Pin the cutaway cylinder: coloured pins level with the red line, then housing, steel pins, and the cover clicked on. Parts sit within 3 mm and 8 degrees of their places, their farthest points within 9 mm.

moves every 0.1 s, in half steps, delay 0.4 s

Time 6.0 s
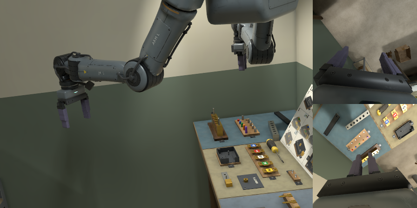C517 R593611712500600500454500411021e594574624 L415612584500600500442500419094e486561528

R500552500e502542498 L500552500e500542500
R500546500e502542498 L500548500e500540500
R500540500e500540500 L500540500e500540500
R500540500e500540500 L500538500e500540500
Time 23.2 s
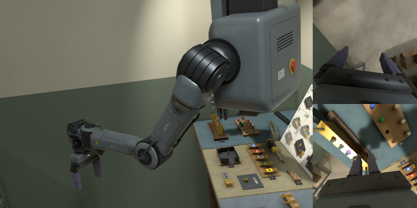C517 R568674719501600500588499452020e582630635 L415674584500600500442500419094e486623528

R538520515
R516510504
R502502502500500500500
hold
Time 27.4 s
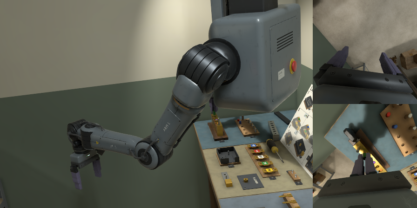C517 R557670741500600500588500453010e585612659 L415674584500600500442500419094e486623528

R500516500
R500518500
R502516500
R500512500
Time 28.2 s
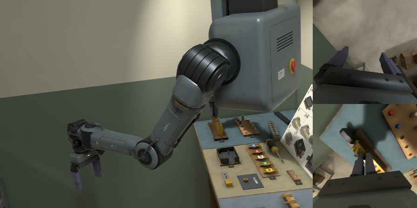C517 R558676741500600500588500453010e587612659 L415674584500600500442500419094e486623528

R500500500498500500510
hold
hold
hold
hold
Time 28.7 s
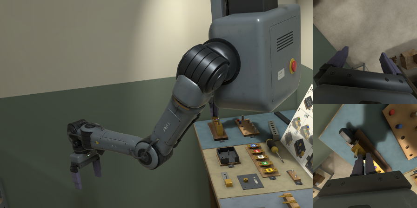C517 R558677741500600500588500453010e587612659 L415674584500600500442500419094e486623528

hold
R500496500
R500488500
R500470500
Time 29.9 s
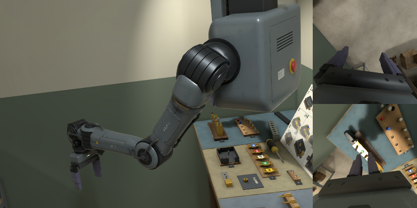C517 R562661741499600500588500453020e584612658 L415674584500600500442500419094e486623528

R566566496502502500500e549516485
R556562497e543512488
R540554496e534504495
R522536500e520502498
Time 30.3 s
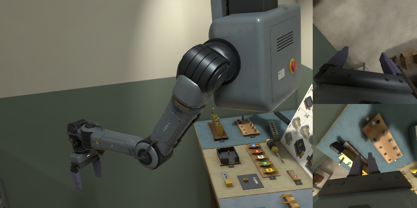C517 R579669741500600499588500453020e591615657 L415674584500600500442500419094e486623528

R510516501
R502504500
hold
hold
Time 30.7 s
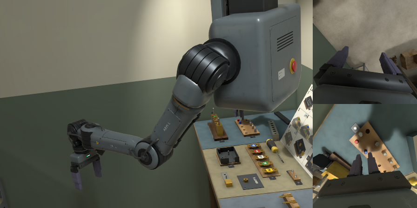C517 R590682740500600499588500452020e601617656 L415674584500600500442500419094e486623528

hold
R500512500500500498500
R498524500
R498526500
R500524500
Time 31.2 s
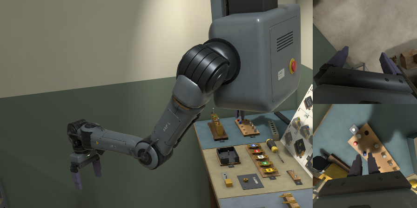C517 R591683740500600500588500452020e602617655 L415674584500600500442500419094e486623528

hold
R500502500
R500500500
hold
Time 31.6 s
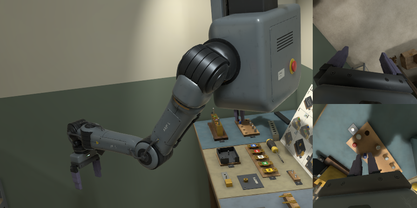C517 R591689740501600500588499452020e603616656 L415674584500600500442500419094e486623528

R500500500500500500480
hold
hold
hold
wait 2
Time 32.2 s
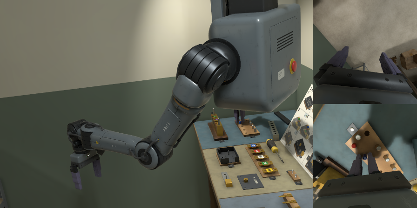C517 R591689740501600500588499452020e603616656 L415674584500600500442500419094e486623528

R500498500
R500490500
R498478498
R485466489
R471460475
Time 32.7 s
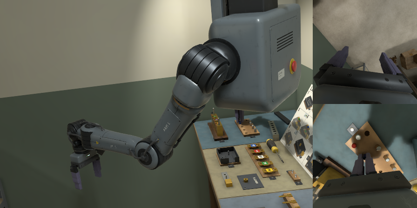C517 R591689740501600500588499452010e603616656 L415674584500600500442500419094e486623528

R454460460
R443458449
R438456444
R435460446
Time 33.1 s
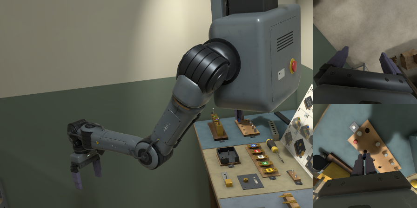C517 R588683738500600500588500452010e602618655 L415674584500600500442500419094e486623528

R426470459
R419480473498498500500
R428494487
R445506495
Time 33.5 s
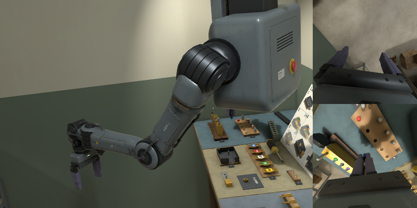C517 R576673727500600500588500452010e589625645 L415674584500600500442500419094e486623528

R472508499
hold
hold
R500506498
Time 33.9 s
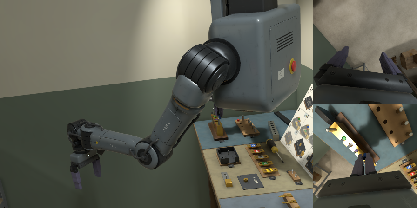C517 R559671721501600499588499453010e579626640 L415674584500600500442500419094e486623528

R498510498
R500512498
R500512500
R500516502
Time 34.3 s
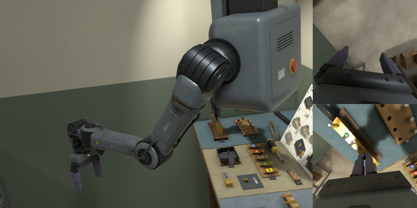C517 R558671721500600500588499453010e579626640 L415674584500600500442500419094e486623528

R500522500
R502516500
R500508500
R500504500
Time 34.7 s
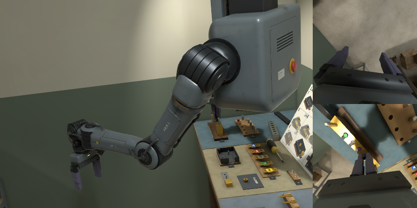C517 R558674721500600499588499453010e580627640 L415674584500600500442500419094e486623528

R500502500
hold
hold
R500498500502500500510
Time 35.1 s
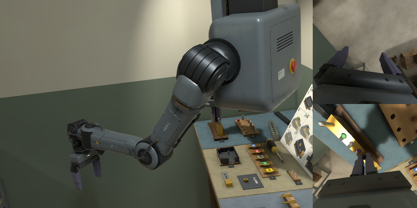C517 R558677721500600500588499453010e582627640 L415674584500600500442500419094e486623528

hold
hold
hold
hold
hold
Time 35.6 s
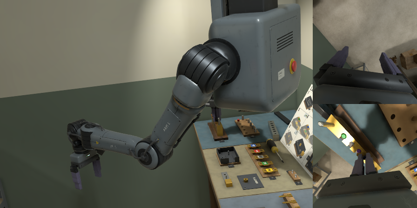C517 R558677721500600500588500453010e582627640 L415674584500600500442500419094e486623528

R500496500
R500488500
R507482507500504500500
R518482518502510498500
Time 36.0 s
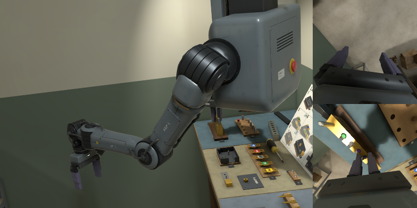C517 R558677721501600500588500453020e583627640 L415674584500600500442500419094e486623528

R539490534506518495500
R559504551507526493500
R570510562507528491500
R572512566507528493500
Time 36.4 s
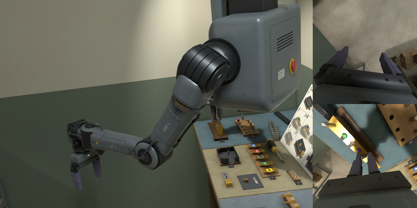C517 R559675722500600500588500452020e582627640 L415674584500600500442500419094e486623528

R570512564509528493500
R570512562509528493500
R566514558509528493500
R555514551509528493500
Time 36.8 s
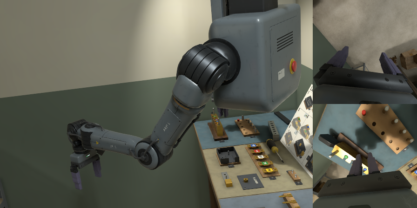C517 R570675732506600504578498437020e591624647 L415674584500600500442500419094e486623528

R537522535507522493500
R520534518506512495500
R509532507
R502514502500502500500
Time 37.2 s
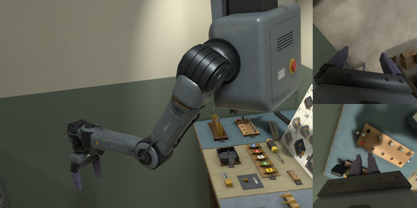C517 R587678748514599509560499420020e602613659 L415674584500600500442500419094e486623528

hold
hold
hold
R500502500
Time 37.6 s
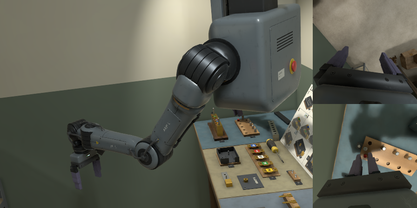C517 R591684752517598511553500415020e602611661 L415674584500600500442500419094e486623528

R500504500
R500514500
R500526498
R500528500
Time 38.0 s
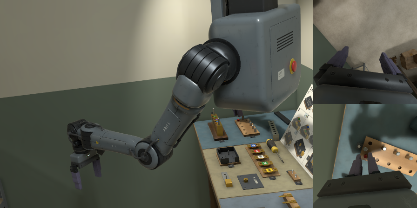C517 R591684752517598511552500415020e602610662 L415674584500600500442500419094e486623528

R500524500
R500514502
R500504500
hold
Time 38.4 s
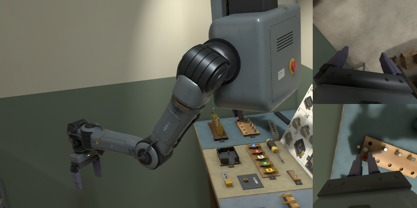C517 R591687752517598510552500415020e602610662 L415674584500600500442500419094e486623528

hold
R500500500500498500480
hold
hold
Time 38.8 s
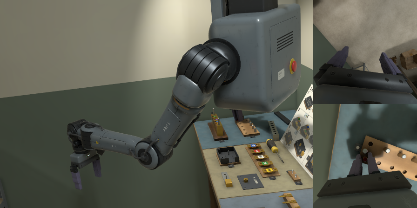C517 R591691752517598510552500415020e601608663 L415674584500600500442500419094e486623528

hold
hold
hold
hold
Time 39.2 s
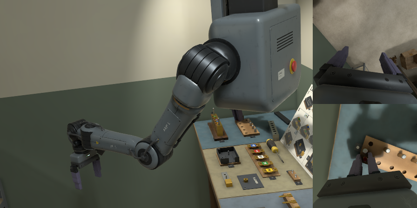C517 R591690752517598511553500415020e601609663 L415674584500600500442500419094e486623528

R500490500
R498478498
R487468489
R472460479
R454458462e488544459
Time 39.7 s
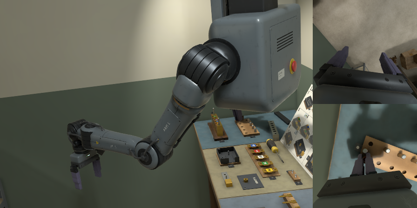C517 R591690752517598511553500415010e601609663 L415674584500600500442500419094e486623528

R443456453e477548452
R437458448
R433460452
R426468465
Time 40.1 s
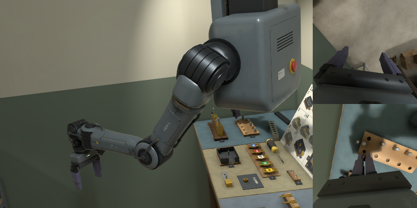C517 R587682748517598511553501415010e602613659 L415674584500600500442500419094e486623528

R419480475
R429496489
R447508497
R474506500
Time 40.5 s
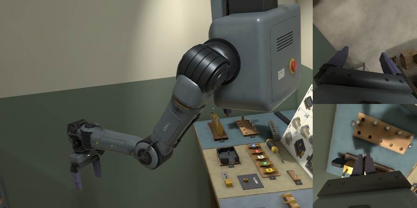C517 R573673737517598511553501415010e597622649 L415674584500600500442500419094e486623528

hold
hold
hold
R498506500
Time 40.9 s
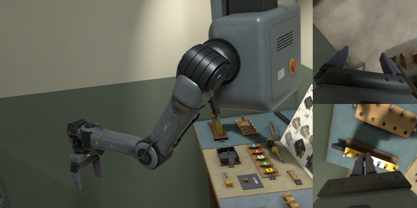C517 R559672735517598511553500415010e590622649 L415674584500600500442500419094e486623528

R498510498
R500512498
R500512500
R500510502
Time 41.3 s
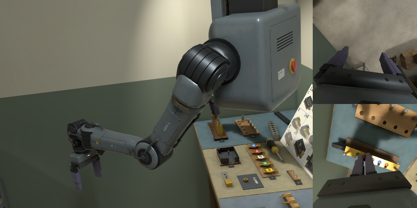C517 R559673735517598511553500415010e589622649 L415674584500600500442500419094e486623528

R500512500
hold
R500502500
hold
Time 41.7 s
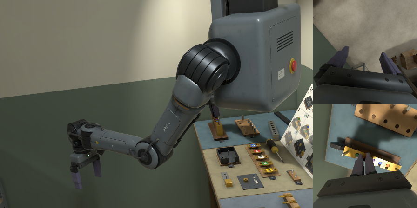C517 R559676735517598511553500415010e590622650 L415674584500600500442500419094e486623528

hold
R500500500500500500530
hold
hold
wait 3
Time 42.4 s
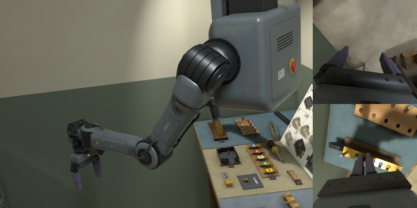C517 R559676735517598511553500415010e590622650 L415674584500600500442500419094e486623528

R500496500
R500486500
R508482495498496502500
R521482490496488502500
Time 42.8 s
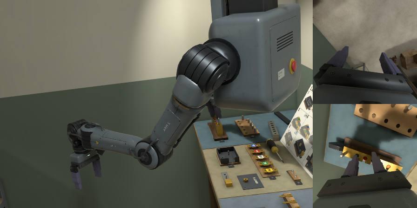C517 R559676735517598511553500415040e590622650 L415674584500600500442500419094e486623528

R544490478492480505500
R569500465491474507500
R585510460489470507500
R588512458489470507500
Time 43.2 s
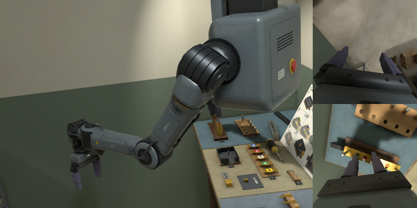C517 R559674734516598511554500416040e590622649 L415674584500600500442500419094e486623528

R587512460489470507500
R587512460486468505500
R586510458486468505500
R587510460489468507500
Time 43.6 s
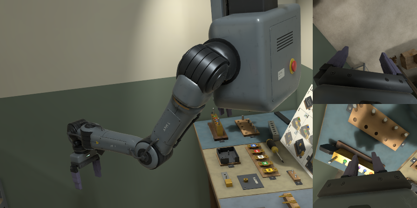C517 R576674727509599505571497430040e592629639 L415674584500600500442500419094e486623528

R585510460489468507500
R585510460489470507500
R585510460489470507500
R586510458487468507500e518500504
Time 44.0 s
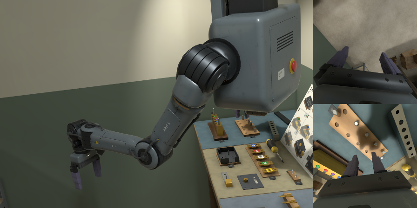C517 R593676719504600499585496447040e591631635 L415674584500600500442500419094e486623528

R575512465488472505500e528504499
R550518477492480503500e528502497
R525516488496486502500
R510506495
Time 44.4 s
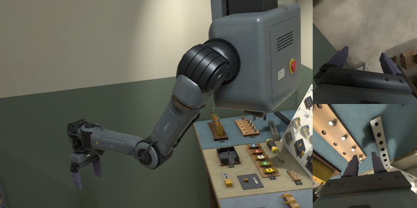C517 R613678710499600491595498469040e591631636 L415674584500600500442500419094e486623528

hold
hold
hold
R500516502498500500500
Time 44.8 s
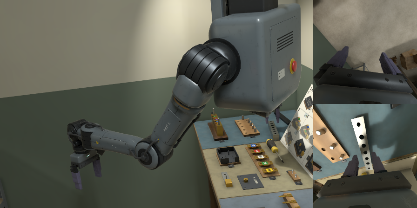C517 R625682704497599484599500487040e596631636 L415674584500600500442500419094e486623528

R500530502
R500534502
R500534500
R500526500500502500500
R500518500
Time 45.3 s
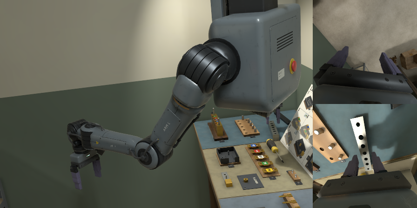C517 R625683704498599483599500486040e597631636 L415674584500600500442500419094e486623528

R500510500500500500500
hold
hold
R500500500500500500460
